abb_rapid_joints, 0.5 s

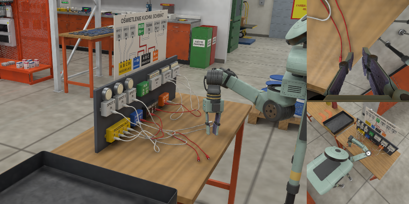R joints 33 99 -66 131 115 -95 -23, 485 207 108, -7 10 -99, -82 -58 -1, 22. Torso joints 576. Base. Camera 130 1625 729, 40 -86 -32, -90 -43 3
MoveAbsJ [33.5,99.1,-66.0,130.6,115.4,-95.1,-23.4], vmax, fine, tool0;
g_MoveTo 21.7;
Set_torso [576.2];
Set_base [0.0,0.0,0.0];

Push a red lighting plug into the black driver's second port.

Set_base [0.0,48.9,0.0];
